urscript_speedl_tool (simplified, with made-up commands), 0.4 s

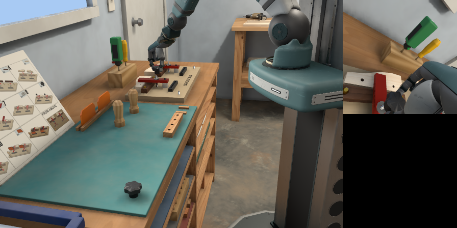R -75 373 1395, -1 100 1, -70 -2 71, 20, tips 15 22 124, 15 70 125, 7 45 63. Base. Camera 1284, -1 39 92, 100 3 0

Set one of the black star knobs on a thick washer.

speedl(in_tool([-0.003, -0.001, 0.000, 0.00, 0.00, 0.01]), a=5)
rq_move(243)
set_thumb([0.000, 0.000, 0.000])
set_index([0.000, 0.000, 0.000])
set_middle([0.000, 0.000, 0.000])
set_base([0.000, 0.000, 0.000])
